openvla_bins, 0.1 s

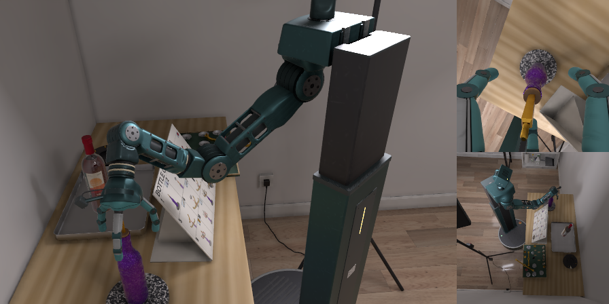R -251 204 930, -3 92 39, -3 -39 92, 133, tips 0 -73 153, 65 38 153, -66 38 153. Base. Camera 901, -2 -85 -52

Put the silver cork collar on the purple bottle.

128 116 121 128 128 128 203 128 129 128 125 126 128 131 127 128 128 128 128
